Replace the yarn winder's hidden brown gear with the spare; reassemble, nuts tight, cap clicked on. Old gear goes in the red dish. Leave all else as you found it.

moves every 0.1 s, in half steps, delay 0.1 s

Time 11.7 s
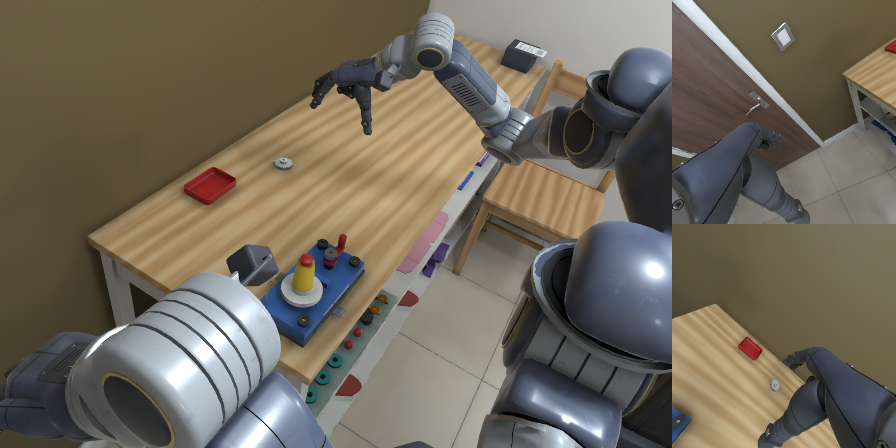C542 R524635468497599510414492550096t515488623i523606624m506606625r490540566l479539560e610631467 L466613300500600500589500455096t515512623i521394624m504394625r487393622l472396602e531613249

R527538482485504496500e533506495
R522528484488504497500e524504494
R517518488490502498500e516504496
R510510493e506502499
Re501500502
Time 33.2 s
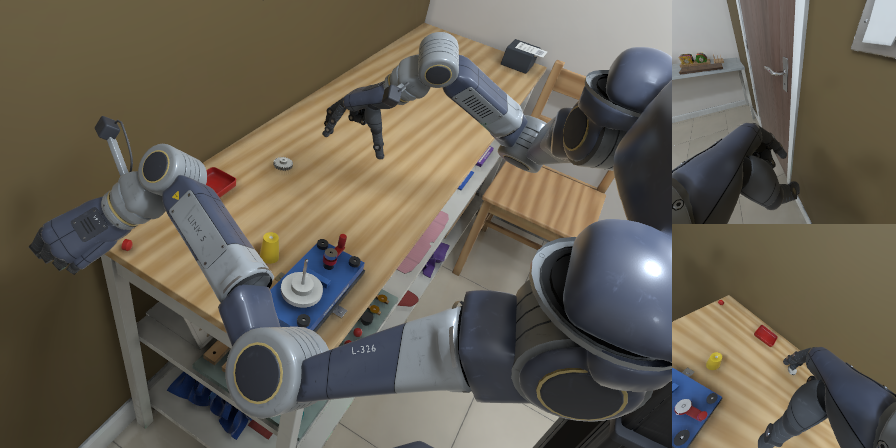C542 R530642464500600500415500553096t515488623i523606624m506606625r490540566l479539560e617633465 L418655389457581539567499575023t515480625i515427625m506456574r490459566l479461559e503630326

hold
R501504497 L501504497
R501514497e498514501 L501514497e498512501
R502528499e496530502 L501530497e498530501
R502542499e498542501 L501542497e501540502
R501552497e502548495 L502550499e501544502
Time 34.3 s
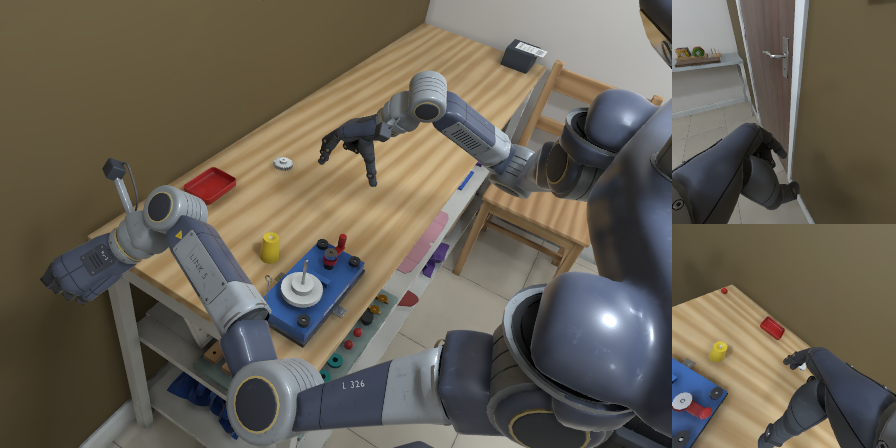C542 R530662464500600500415500553096t515488623i523606624m506606625r490540566l479539560e618652465 L418674389457581539567500574023t515480625i515427625m506456574r490459566l479461559e503648326

R502538499e498540501 L501538497e498538501
R502534499e496538502 L501534497e498538501
R501524497e492530508 L501522497e496532502
L502508499
R501500497
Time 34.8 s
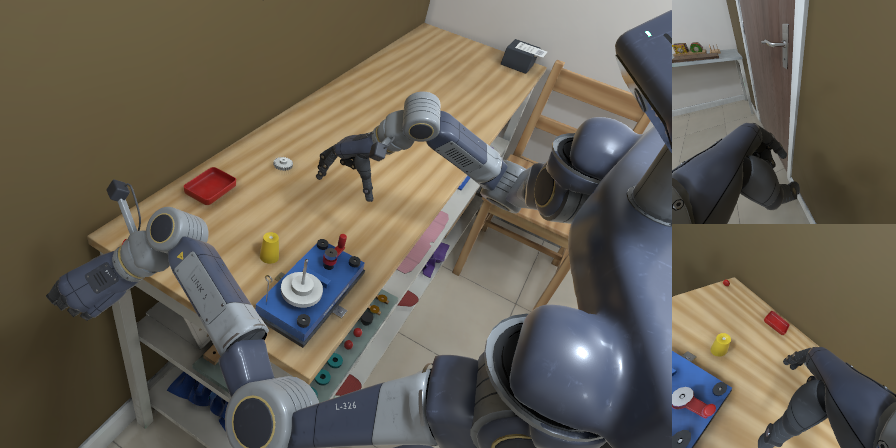C542 R529670464500600500415500553096t515488623i523606624m506606625r490540566l479539560e617660466 L418682389457581539567499574023t515480625i515427625m506456574r490459566l479461559e503657326

hold
L503502497
hold
B500500499
B502496489
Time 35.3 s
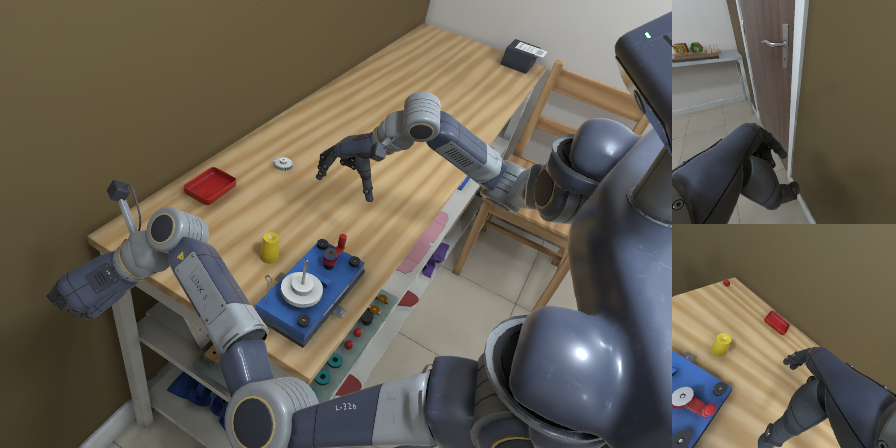C542 R530670464500600500415500553096t515488623i523606624m506606625r490540566l479539560e617660465 L418682389457581539567499574023t515480625i515427625m506456574r490459566l479461559e503657326

B505489472
B507482457
B508480451
B508482455
B506488469
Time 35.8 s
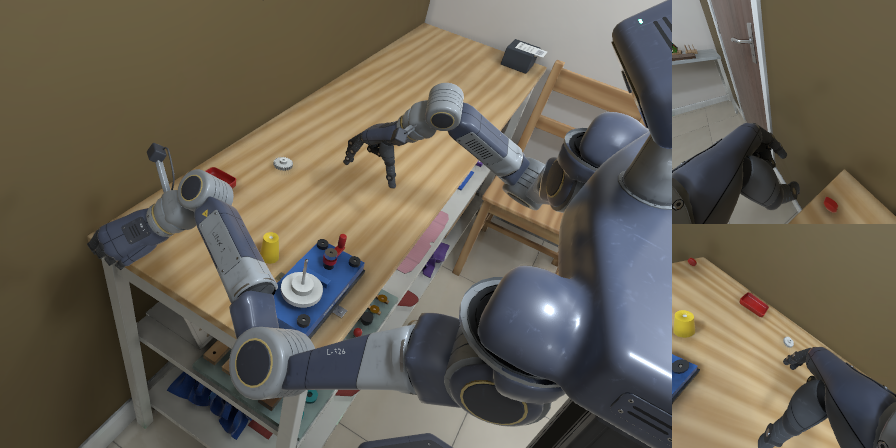C542 R549670484500600500424500565096t515488623i523606624m506606625r490540566l479539560e635660472 L427682427463581545577500563023t515480625i515427625m506456574r490459566l479461559e501657351

hold
hold
hold
hold
hold
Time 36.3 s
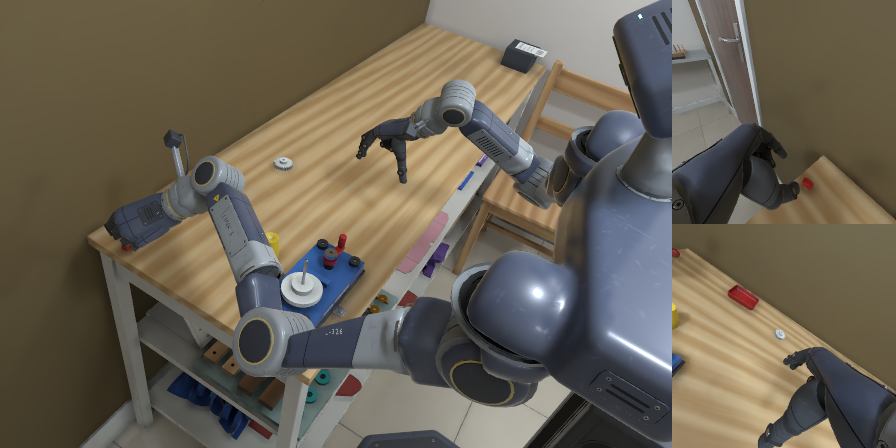C542 R551669485500600500425500566096t515488623i523606624m506606625r490540566l479539560e638660472 L428682430464581546578499562023t515480625i515427625m506456574r490459566l479461559e501657354

hold
hold
hold
hold
L501500497496504502500
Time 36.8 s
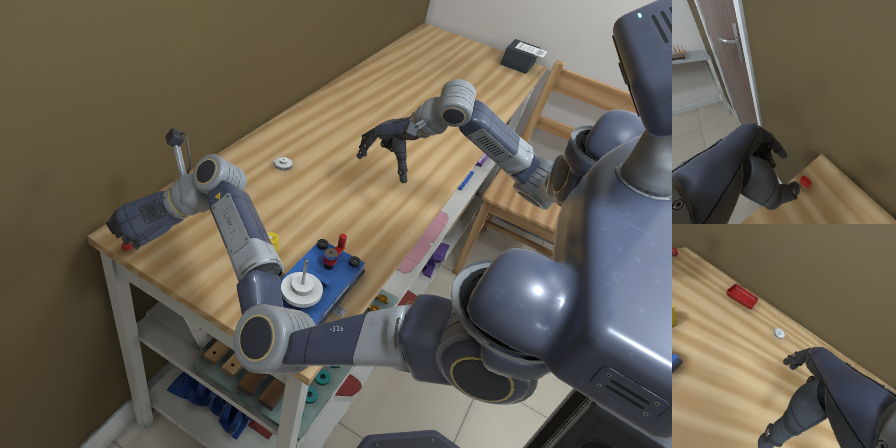C542 R551670485500600500425500566096t515488623i523606624m506606625r490540566l479539560e638660472 L428682431464581546578499562023t515480625i515427625m506456574r490459566l479461559e501657354

L503502501492510506500
L501502502489516509500
L501502502485522511500
L501504502481526512500
L501504502479526513500
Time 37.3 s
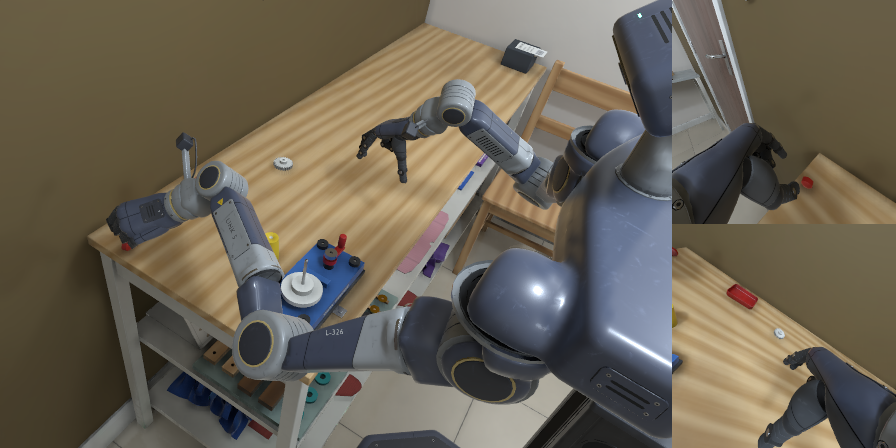C542 R551670486500600500425500566096t515488623i523606624m506606625r490540566l479539560e638660472 L428683431465584541587514547023t515480625i515427625m506456574r490459566l479461559e501658351

L503506501479526513500
L503506503480528515500
L501504502480528515500
L501504502479526513500
L503504501479526513500e492496482
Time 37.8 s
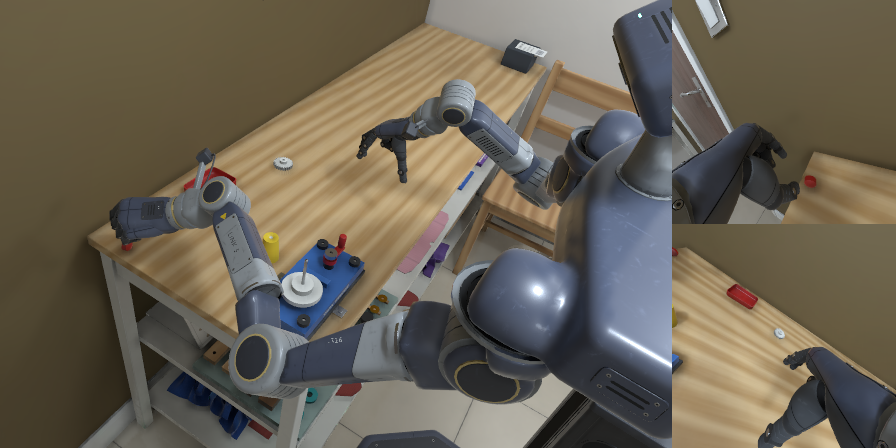C542 R551670486500600500425500566096t515488623i523606624m506606625r490540566l479539560e638660472 L428685432463587533593533518023t515480625i515427625m506456574r490459566l479461559e501660346

L503504503479528513500
L501504502480528515500
L501506502480526515500
L503506501479526513500
L503504501479528513500
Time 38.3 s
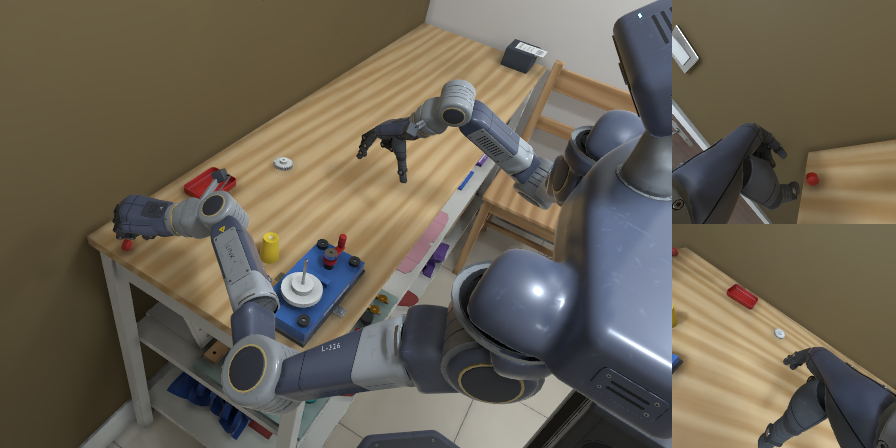C542 R551670486500600500425500566096t515488623i523606624m506606625r490540566l479539560e638660472 L428687433459587526588546486023t515480625i515427625m506456574r490459566l479461559e499659341

L501504502479528513500
L501506502479526513500
L503506503482526514500e489486485
L503504501482526514500
L503504501479528513500
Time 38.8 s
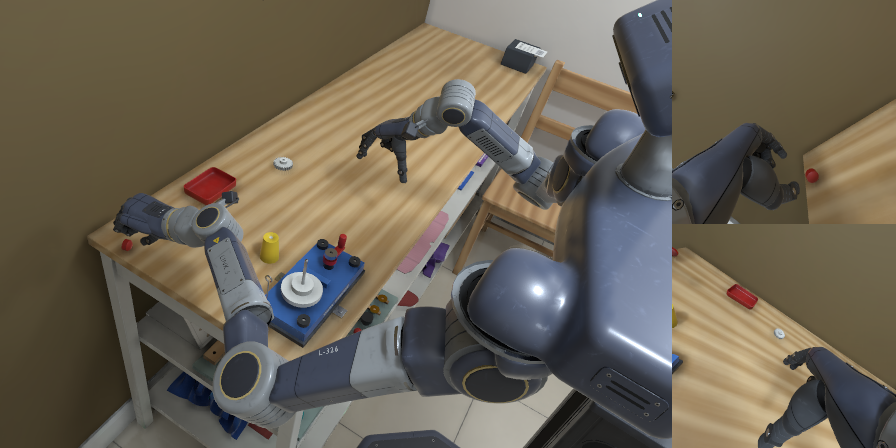C542 R551670486500600500425500566096t515488623i523606624m506606625r490540566l479539560e638660472 L428689434453586520574551455023t515480625i515427625m506456574r490459566l479461559e497656336

L503506501479528513500
L501504502479526513500
L501504502479526513500
L503506501479528513500
L503506501479528513500
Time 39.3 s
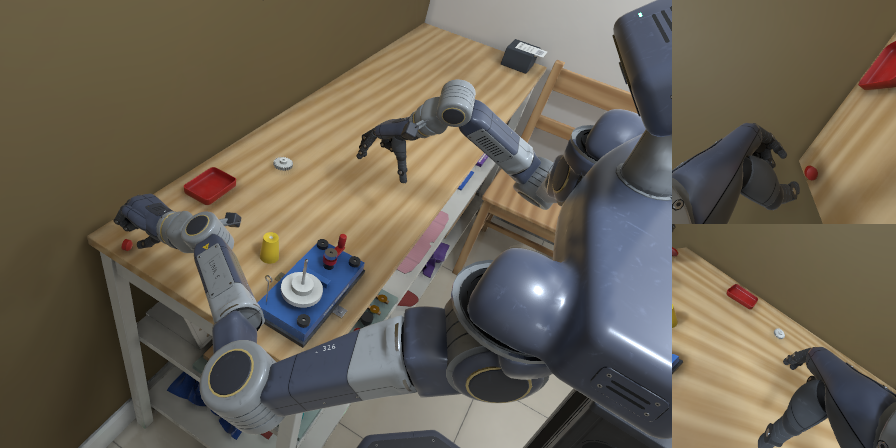C542 R551670486500600500425500566096t515488623i523606624m506606625r490540566l479539560e638660472 L429690435447583516551547428023t515480625i515427625m506456574r490459566l479461559e493651332

L503504501479526513500
L503504501480526515500e480458500
L503506503480526515500
L503506501479526513500
L503504501479528513500
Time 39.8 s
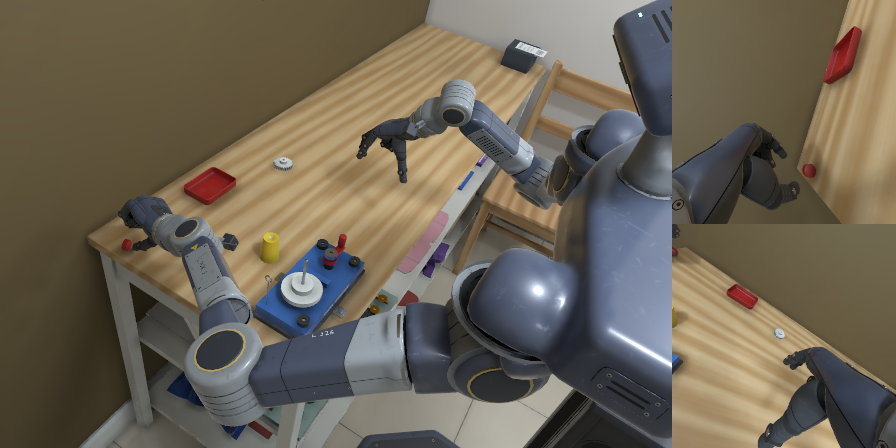C542 R551670486500600500425500566096t515488623i523606624m506606625r490540566l479539560e638660472 L429692435439578515525536410023t515480625i515427625m506456574r490459566l479461559e488640332

L503504503479528513500
L503506503479526513500
L503506501479526513500
L503506501479528513500
L503506501479528513500
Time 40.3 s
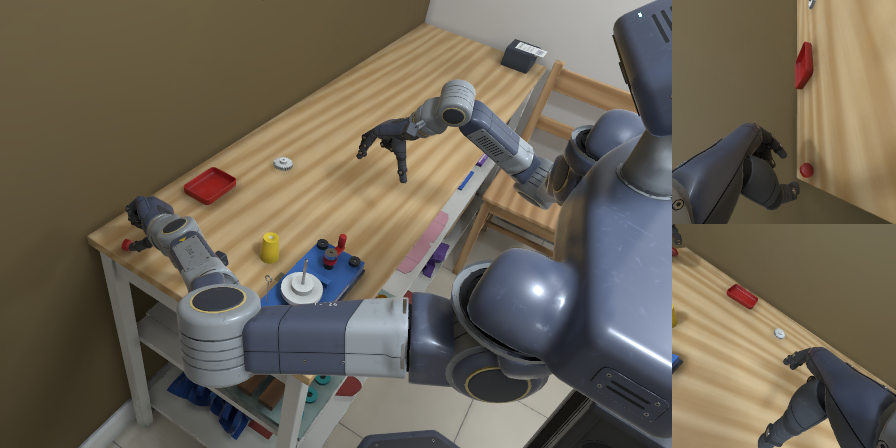C542 R551670486500600500425500566096t515488623i523606624m506606625r490540566l479539560e638660472 L429694437433572517495518402023t515480625i515427625m506456574r490459566l479461559e485625337

L502506499479526513500
L502506499481524510500
L502512499484520509500
L504518500490514507500
L504514498494508502500
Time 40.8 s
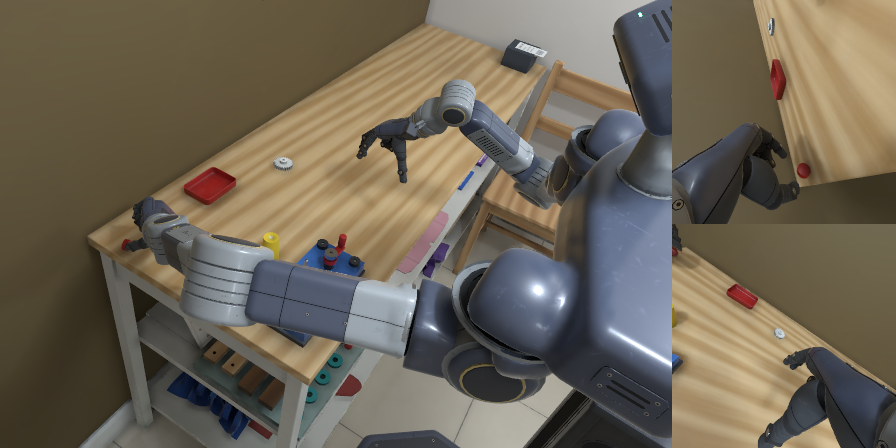C542 R551670486500600500425500566096t515488623i523606624m506606625r490540566l479539560e638660472 L428697437430568520474501403023t515480625i515427625m506456574r490459566l479461559e486617346

L504504498498502501500
L501498497
hold
L499500498
L492508501
L484516504500498500500
